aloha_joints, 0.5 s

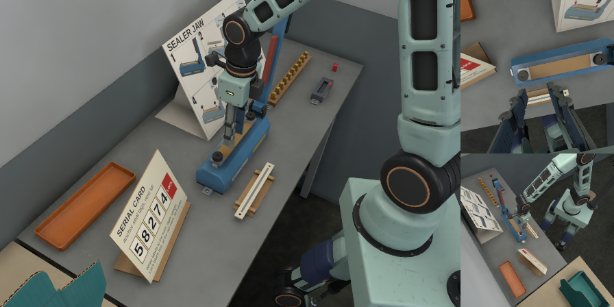R joints 46 19 9 120 -5 41 -12, 344 -250 168, -1 0 -100, -37 -93 1, 41. Torso joints 385. Base. Camera 359 462 841, -1 -69 -72, -99 -7 8
[0.799, 0.327, 0.152, 2.102, -0.088, 0.723, -0.206, 0.30, 0.385, 0.000, 0.000, 0.000]

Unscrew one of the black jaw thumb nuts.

[0.707, 0.416, 0.140, 2.045, -0.102, 0.690, -0.058, 0.27, 0.385, 0.000, 0.000, 0.000]
